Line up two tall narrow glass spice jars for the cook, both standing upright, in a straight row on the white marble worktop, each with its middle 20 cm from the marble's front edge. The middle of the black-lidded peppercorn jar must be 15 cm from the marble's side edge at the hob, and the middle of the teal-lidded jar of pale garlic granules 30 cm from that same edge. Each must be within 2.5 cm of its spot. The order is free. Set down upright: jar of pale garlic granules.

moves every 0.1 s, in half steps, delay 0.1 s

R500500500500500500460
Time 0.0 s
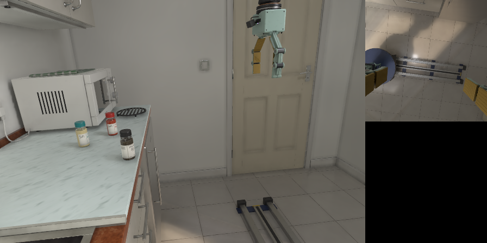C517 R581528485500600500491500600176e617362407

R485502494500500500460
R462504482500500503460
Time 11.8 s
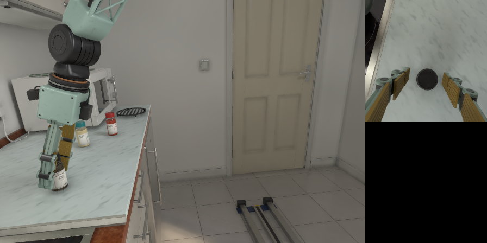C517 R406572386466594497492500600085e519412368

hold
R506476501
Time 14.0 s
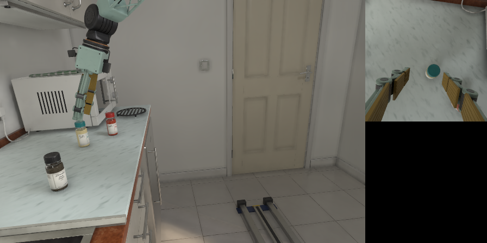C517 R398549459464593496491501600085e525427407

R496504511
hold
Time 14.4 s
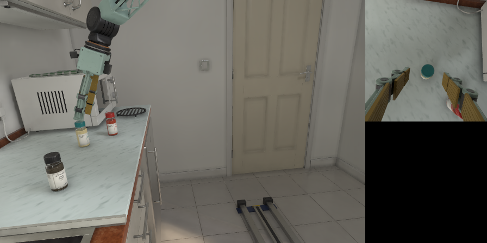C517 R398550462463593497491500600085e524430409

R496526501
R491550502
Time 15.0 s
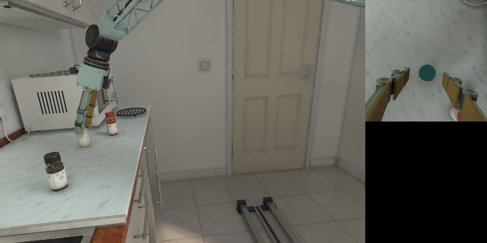C517 R393568462464593497491500600085e518443411

R486530499
R492520499
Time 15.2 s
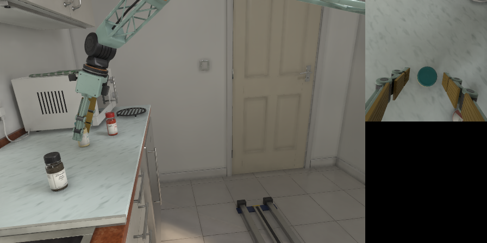C517 R392570462463593496491501600085e517445411

hold
hold
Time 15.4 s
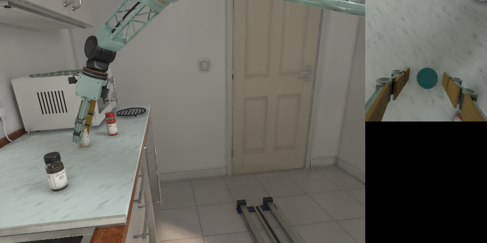C517 R391572462463593496491500600085e517447411

hold
R500500500500500500460
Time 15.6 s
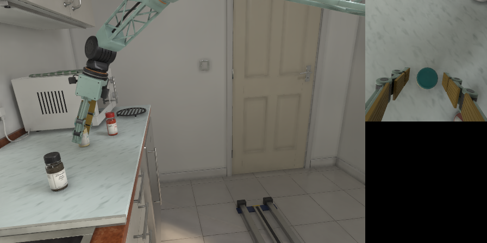C517 R391572462463593497491500600085e517447411

R500500500500500500460
R499500498500500500460
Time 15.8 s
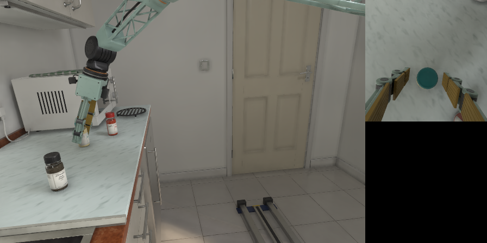C517 R391572462463593497491500600081e517447411

R499500498500500500460
R498500501500500500460
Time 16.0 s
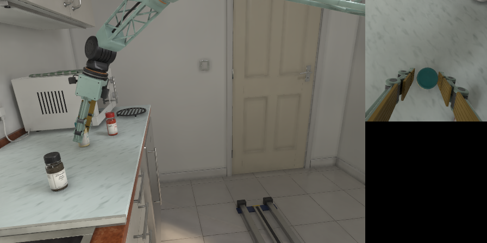C517 R391572462463593497491500600053e517447411

R500500500500500500460
R500500500500500500490
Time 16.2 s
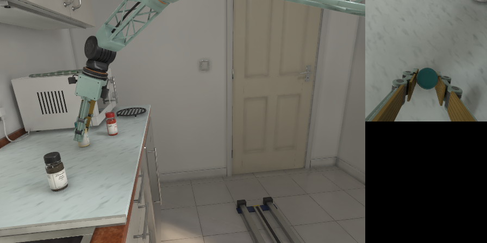C517 R391572462463593496491500600041e517447411

R500500500500500500490
R500498500500500500490
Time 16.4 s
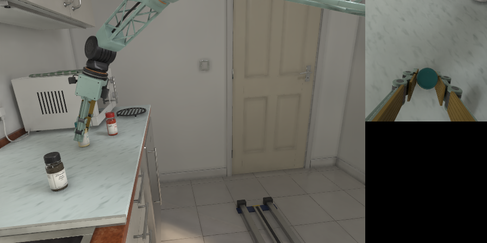C517 R391572462463593496491500600041e517447411

R500486500
R500472500
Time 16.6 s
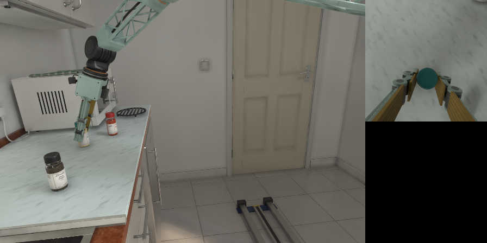C517 R391572462463593496491500600041e517447411

R502460496
R504458489
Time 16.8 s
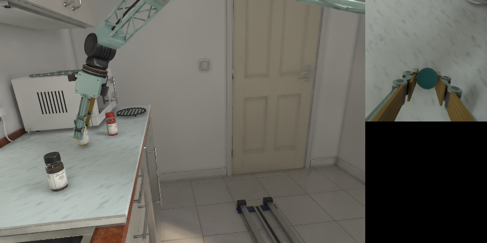C517 R391568462462593496491500600041e518444411

R502472490
hold
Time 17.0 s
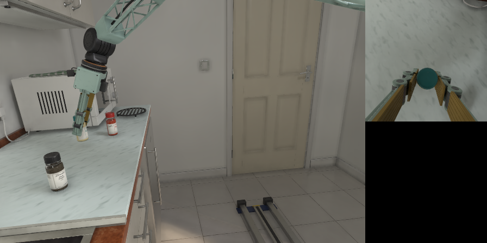C517 R391564460462593497491500600041e518441409

hold
hold
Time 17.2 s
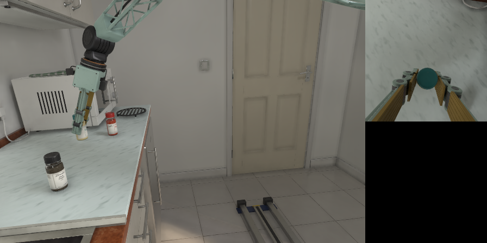C517 R391564460463593496491500600041e518442410

hold
hold
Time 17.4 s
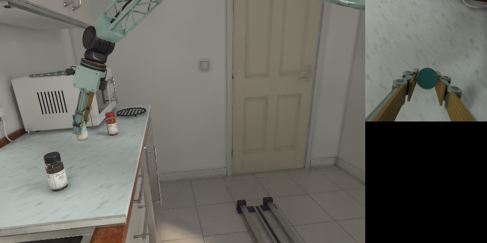C517 R391564461463593496491500600041e518442410

R508500472
R517498442
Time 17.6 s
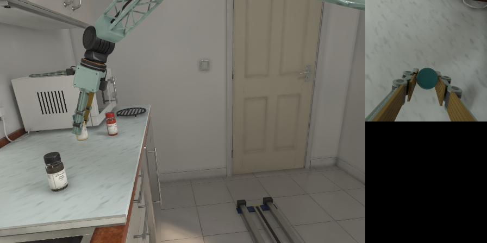C517 R392565459463593496491501600041e519441409

R525496411
R532496398
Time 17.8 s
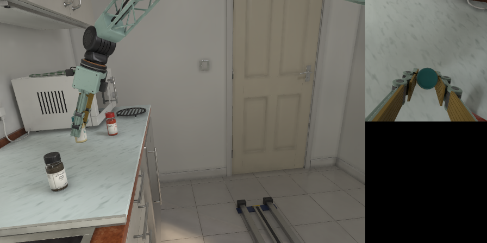C517 R393564453461592496491500600041e519437407

R534500388
R533502389
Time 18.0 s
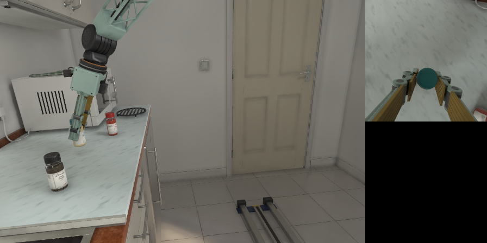C517 R398564439461592498492499600041e521425397

R525512409
R519524432
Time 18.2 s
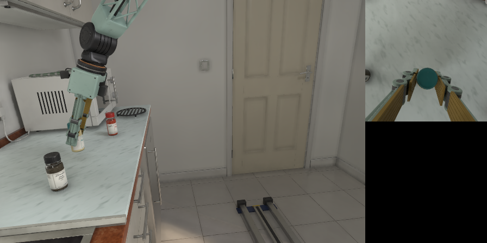C517 R401565429461592498492499600041e522420392

R511532460
R504530483
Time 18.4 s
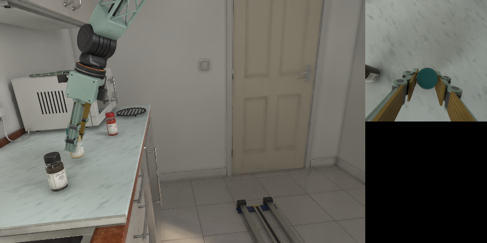C517 R402568425462592497492499600041e522419390

R502524496
R500518500500500500540
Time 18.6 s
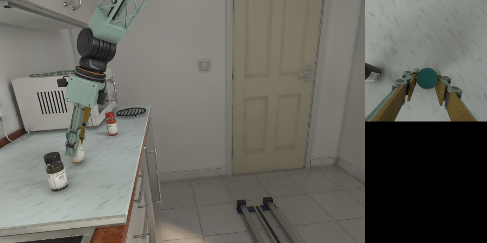C517 R402571424463593497491500600041e520421390

R500508500500500500540
R500502500500500500540
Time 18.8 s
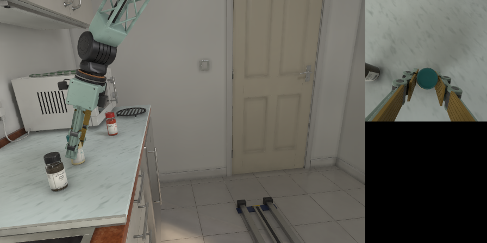C517 R402572424463593497491500600041e520422390

R500502500500500500540
R500500500500500500529
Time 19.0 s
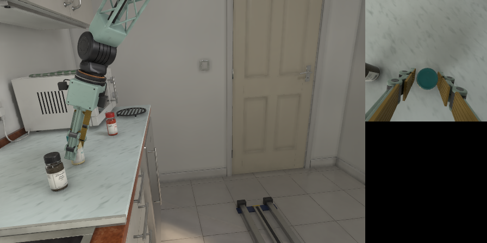C517 R402572424463593497491500600070e520422390

hold
hold
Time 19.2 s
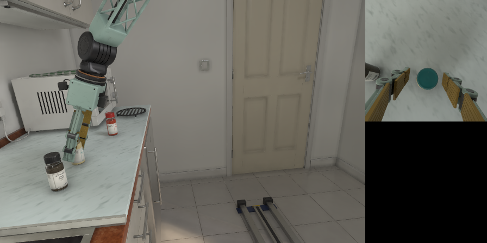C517 R402572424463593497491500600085e520422390

hold
hold
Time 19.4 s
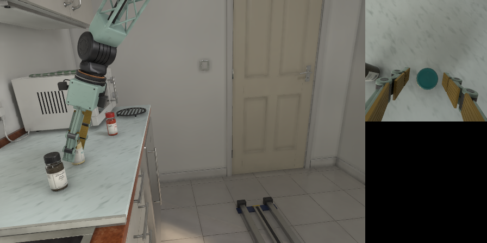C517 R402572424463593497491500600085e520422390

hold
R506474501
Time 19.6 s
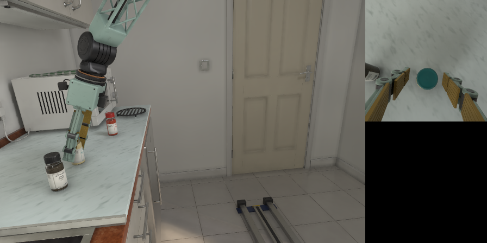C517 R402572424463593497491500600085e520422390

R511444501
R518410500
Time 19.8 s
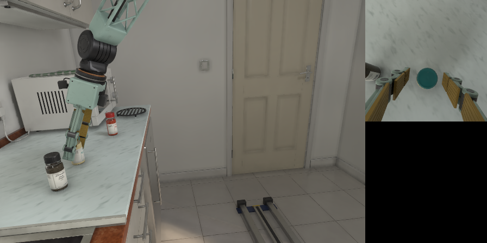C517 R403567424462593497491500600085e522418389

R520398502
R523390502
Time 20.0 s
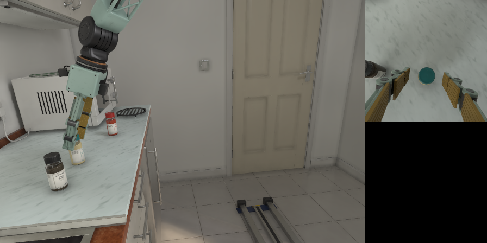C517 R405557424462592497491500600085e526411388

R523388502
R518406503
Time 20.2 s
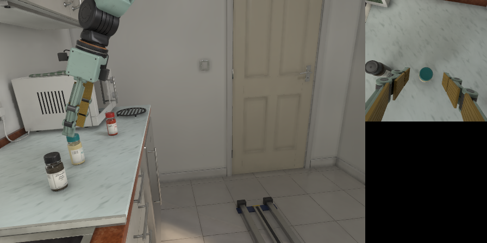C517 R407548424462592497492500600085e529408387

R513428503
R507462502
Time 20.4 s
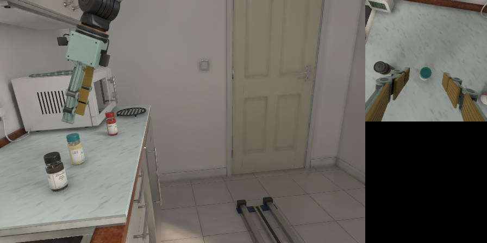C517 R409537424462592497492500600085e535400386

hold
R500502500
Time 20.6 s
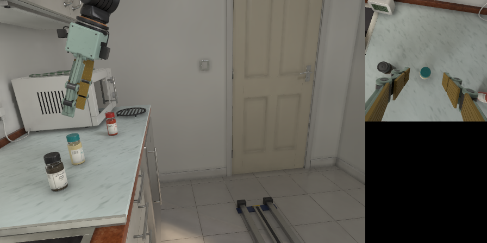C517 R409535424462593497492500600085e535399385

hold
hold
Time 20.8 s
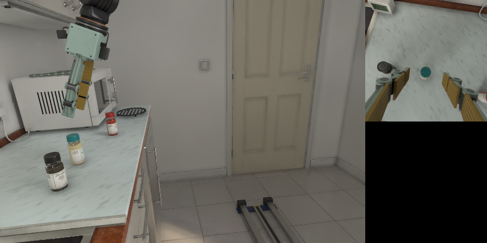C517 R409535424463593497491500600085e535399386

hold
hold
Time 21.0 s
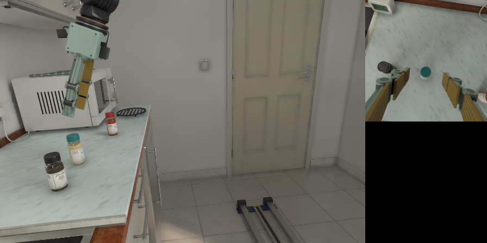C517 R409535424463593497491500600085e535399386

hold
hold
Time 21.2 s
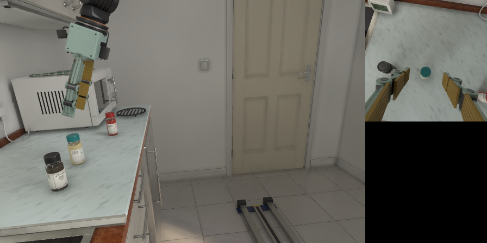C517 R409535424463593497491500600085e535399386

hold
hold
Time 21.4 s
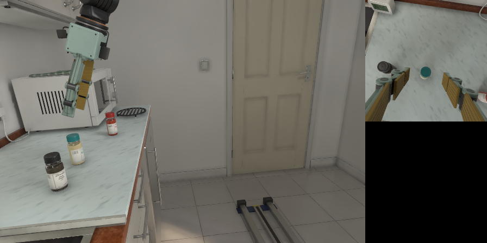C517 R409535424463593497491500600085e535399386

hold
hold
